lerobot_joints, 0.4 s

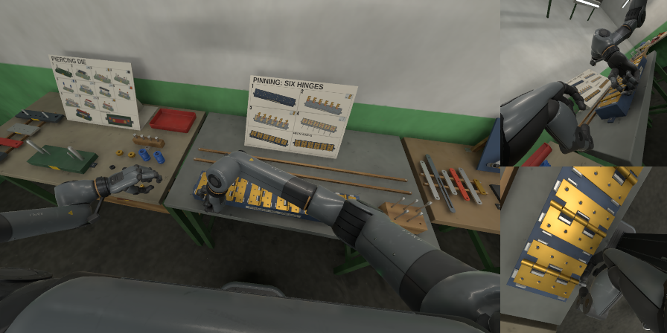R joints 43 8 -60 74 -126 72 -12, 417 208 47, 13 81 -57, -28 -52 -81, 4, tips 17 31 107, 25 58 109, 6 45 63, -14 42 57. L joints 12 89 -70 91 29 57 27, 439 370 95, 37 -52 -77, -45 63 -64, 15, tips 17 -24 108, 26 -68 109, 6 -44 75, -13 -40 67. Torso joints 780. Base. Head 6 54. Camera 123 8 676, 59 6 -81, 10 -99 0
{"right_j1.pos": 43.2, "right_j2.pos": 8.3, "right_j3.pos": -60.3, "right_j4.pos": 73.6, "right_j5.pos": -126.2, "right_j6.pos": 71.5, "right_j7.pos": -12.2, "right_grip.pos": 4, "right_thumb_x.pos": 17.1, "right_thumb_y.pos": 31.2, "right_thumb_z.pos": 107.3, "right_index_x.pos": 24.9, "right_index_y.pos": 58.2, "right_index_z.pos": 109.2, "right_middle_x.pos": 5.6, "right_middle_y.pos": 44.8, "right_middle_z.pos": 63.1, "right_ring_x.pos": -13.5, "right_ring_y.pos": 42.5, "right_ring_z.pos": 57.0, "left_j1.pos": 11.7, "left_j2.pos": 88.8, "left_j3.pos": -70.1, "left_j4.pos": 91.1, "left_j5.pos": 28.5, "left_j6.pos": 57.2, "left_j7.pos": 26.8, "left_grip.pos": 16, "left_thumb_x.pos": 16.9, "left_thumb_y.pos": -24.4, "left_thumb_z.pos": 107.8, "left_index_x.pos": 25.9, "left_index_y.pos": -68.0, "left_index_z.pos": 109.3, "left_middle_x.pos": 5.6, "left_middle_y.pos": -43.9, "left_middle_z.pos": 74.6, "left_ring_x.pos": -13.1, "left_ring_y.pos": -40.2, "left_ring_z.pos": 66.5, "t1.pos": 780.3, "forward.pos": 0.0, "left.pos": 0.0, "turn_left.pos": 0.0, "pan.pos": 5.7, "tilt.pos": 53.9}

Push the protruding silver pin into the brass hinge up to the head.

{"right_j1.pos": 43.0, "right_j2.pos": 8.4, "right_j3.pos": -60.6, "right_j4.pos": 74.2, "right_j5.pos": -126.5, "right_j6.pos": 71.6, "right_j7.pos": -11.7, "right_grip.pos": 5, "right_thumb_x.pos": 17.1, "right_thumb_y.pos": 30.6, "right_thumb_z.pos": 107.4, "right_index_x.pos": 24.9, "right_index_y.pos": 61.5, "right_index_z.pos": 109.2, "right_middle_x.pos": 5.6, "right_middle_y.pos": 43.0, "right_middle_z.pos": 71.7, "right_ring_x.pos": -13.4, "right_ring_y.pos": 40.2, "right_ring_z.pos": 65.1, "left_j1.pos": 11.7, "left_j2.pos": 88.8, "left_j3.pos": -70.1, "left_j4.pos": 91.1, "left_j5.pos": 28.5, "left_j6.pos": 57.2, "left_j7.pos": 26.8, "left_grip.pos": 16, "left_thumb_x.pos": 16.9, "left_thumb_y.pos": -23.7, "left_thumb_z.pos": 108.6, "left_index_x.pos": 25.8, "left_index_y.pos": -68.1, "left_index_z.pos": 109.3, "left_middle_x.pos": 5.6, "left_middle_y.pos": -44.3, "left_middle_z.pos": 74.3, "left_ring_x.pos": -13.3, "left_ring_y.pos": -40.2, "left_ring_z.pos": 66.6, "t1.pos": 780.3, "forward.pos": -0.2, "left.pos": 0.0, "turn_left.pos": 0.0, "pan.pos": 5.9, "tilt.pos": 53.9}
